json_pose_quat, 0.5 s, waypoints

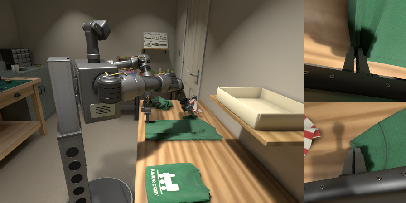R 748 -48 28, 56 -18 -81, -32 -95 -1, 3. L 386 26 17, 0 0 -100, -41 -91 0, 6. Base. Camera -87 -955 566, 43 83 -34, 89 -45 2
{"right": {"position": [0.748, -0.048, 0.028], "rotation": [0.043, 0.939, -0.156, 0.303], "gripper": 0.003}, "left": {"position": [0.386, 0.026, 0.017], "rotation": [0.001, -0.977, 0.211, -0.002], "gripper": 0.006}, "base": [0.000, 0.000, 0.000]}

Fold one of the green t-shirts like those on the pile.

{"right": {"position": [0.732, -0.078, 0.066], "rotation": [0.021, 0.937, -0.184, 0.295], "gripper": 0.000}, "left": {"position": [0.384, 0.017, 0.030], "rotation": [0.008, -0.977, 0.211, 0.001], "gripper": 0.001}}
